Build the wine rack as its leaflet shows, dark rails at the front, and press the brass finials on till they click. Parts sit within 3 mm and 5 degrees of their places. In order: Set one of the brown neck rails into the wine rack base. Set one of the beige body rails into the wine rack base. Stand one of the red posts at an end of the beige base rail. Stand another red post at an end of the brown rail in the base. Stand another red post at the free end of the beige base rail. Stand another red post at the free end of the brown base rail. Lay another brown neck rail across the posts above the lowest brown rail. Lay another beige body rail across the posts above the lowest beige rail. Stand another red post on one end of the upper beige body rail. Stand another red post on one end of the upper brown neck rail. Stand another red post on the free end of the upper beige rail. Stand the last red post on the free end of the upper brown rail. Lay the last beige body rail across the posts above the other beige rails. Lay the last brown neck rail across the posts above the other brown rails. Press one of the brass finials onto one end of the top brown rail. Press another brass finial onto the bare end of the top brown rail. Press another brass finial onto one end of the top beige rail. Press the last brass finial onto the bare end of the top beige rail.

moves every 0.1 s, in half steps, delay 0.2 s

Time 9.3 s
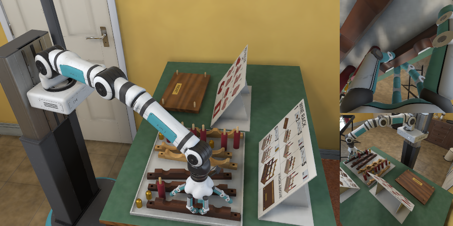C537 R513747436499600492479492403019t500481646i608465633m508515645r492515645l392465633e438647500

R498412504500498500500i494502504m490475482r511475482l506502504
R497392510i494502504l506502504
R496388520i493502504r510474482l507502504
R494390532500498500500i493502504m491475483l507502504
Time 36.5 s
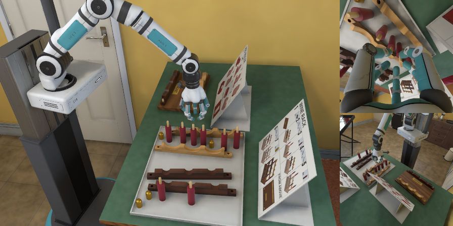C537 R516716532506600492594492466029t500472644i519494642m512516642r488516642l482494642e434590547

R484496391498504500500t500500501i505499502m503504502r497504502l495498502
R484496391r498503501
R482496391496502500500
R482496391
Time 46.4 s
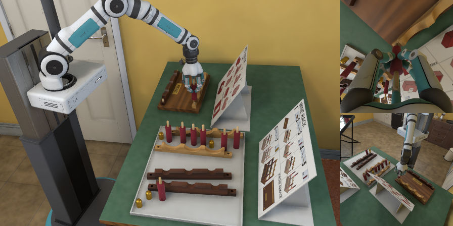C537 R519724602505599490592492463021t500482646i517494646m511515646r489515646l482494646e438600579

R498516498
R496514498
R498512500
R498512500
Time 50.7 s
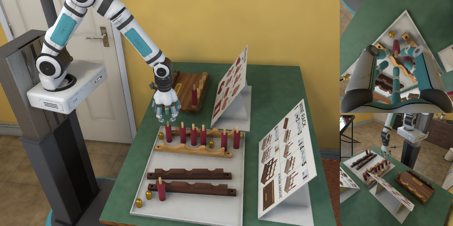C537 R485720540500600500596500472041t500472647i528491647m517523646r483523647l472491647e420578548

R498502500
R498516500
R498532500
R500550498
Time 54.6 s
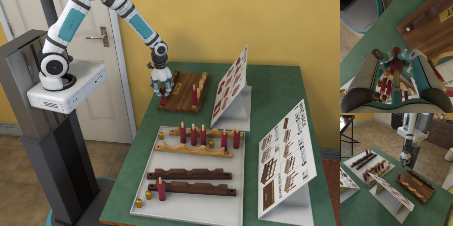C537 R479723595500600499596500473021t500482646i517494646m511515646r489515646l482494646e420580575

R494494536t500519488i475508483m484478482r516477481l527509481
R496496514t500517490i478507486m486481485r514479484l524508484
hold
Rm485480485
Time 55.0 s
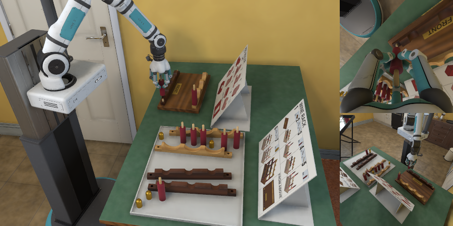C537 R477721613500600499597500474021t500482646i517494646m511515646r489515646l482494646e418581581

hold
hold
R496504498
R496512498
R496520498
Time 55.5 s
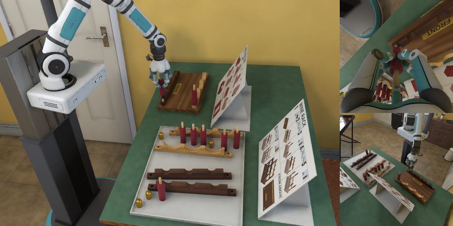C537 R477721613500600499597500474022t500482646i518494646m511515646r489515646l482494646e418581581

R498522498
R498520500
R498518500
R498516500
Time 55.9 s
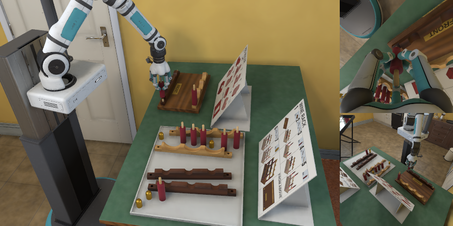C537 R476725613500600499597500474022t500482646i518494646m511515646r489515646l482494646e420583582

R498512498
R498512498
R496514498
R498512500
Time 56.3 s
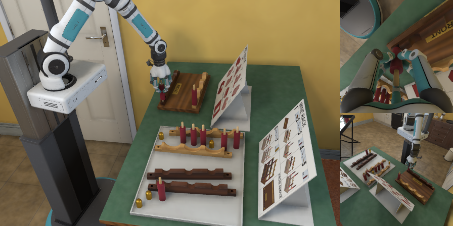C537 R477729613500600499597500474022t500482646i518494646m511515646r489515646l482494646e422585583

R498510500
hold
hold
Rt500514492i482505489m488483488r512482488l520506488
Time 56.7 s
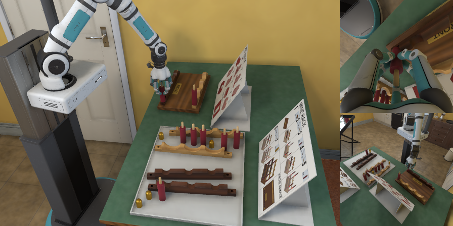C537 R477732613500600499597500474022t500482646i518494646m511515646r489515646l482494646e424587584

Rt500505498i493502497m496494497r504494497l507502497
Rt500499500i500500501m500501500r500501500l499500500
Ri501500500
Rt500500499m500500499r500500499
Rt500499499i500500499m500500499r500500499l500500499
Rt500497500i502499500m501502500r498502500l498499500
Rt500493500i507498500m504506500r496505500l493497500
Rt500492500i509497500m505507500r495507500l491497500
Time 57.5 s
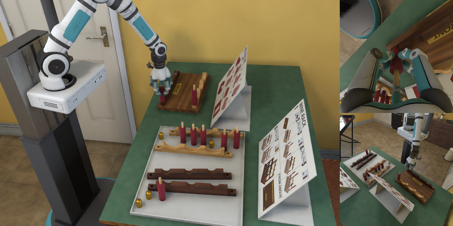C537 R476732613500600500597500474026t500480646i520494646m513517646r488517646l480494647e424587584

Rt500494500i506498500m504505500r496505500l494498500
Rr498502500
hold
R498496500
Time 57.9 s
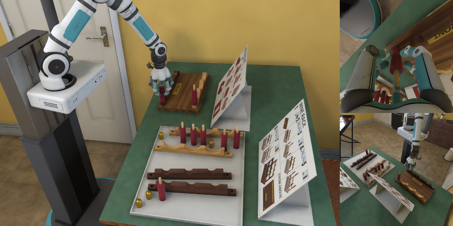C537 R476732613500600499597500474041t500472646i527491646m517523646r483523646l473491646e424587584

R498480500
R498458498
R499430494
R500410484
R509410461498502498500
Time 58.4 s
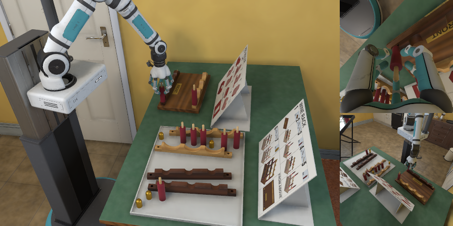C537 R477728613500600500597500474043t500471646i528491646m518524646r483524646l472491647e422585583

R517424436
R526452414498502498500
R532478401496502496500
R532496393494504495500
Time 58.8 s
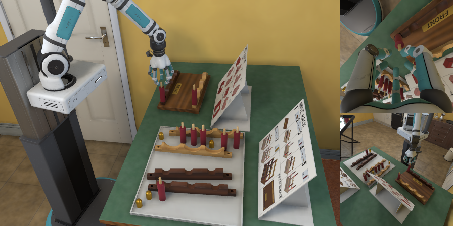C537 R479710605501600499596499473043t500471646i528491646m518524646r483524646l472491647e413575575

R532500393494504495500
R530500393496504496500
R530500395497504494500
R532500395495504493500
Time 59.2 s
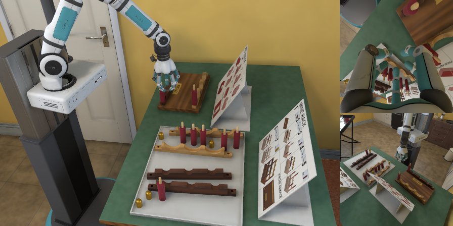C537 R486708583504600497596495471043t500471646i528491646m518524646r483524646l472491647e413574566

R532502395495504493500
R532502395495504493500
R530506395496504496500
R527522404496502496500
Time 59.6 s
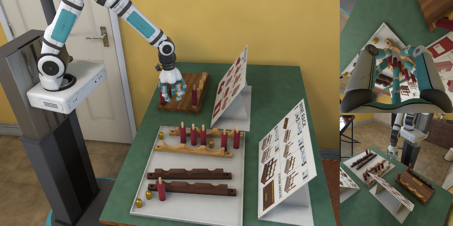C537 R494708560508600494594491469043t500471646i528491646m518524646r483524646l472491647e416575558

R523538418496502496500
R514544447
R505538476
R499522494
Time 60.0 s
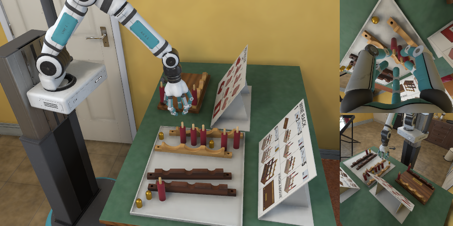C537 R500713540510599492594487467043t500471646i528491646m518524646r483524646l472491647e422579550

hold
R496498500
hold
R498502500
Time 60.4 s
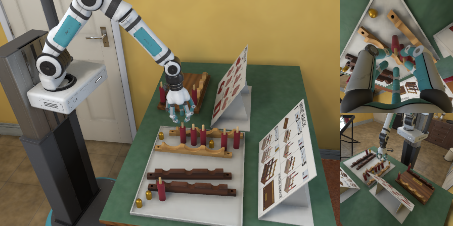C537 R501719537511599491593487467043t500471646i528491646m518524646r483524646l472491647e425582549

R498516500
R498534500
R498552500
R498564500
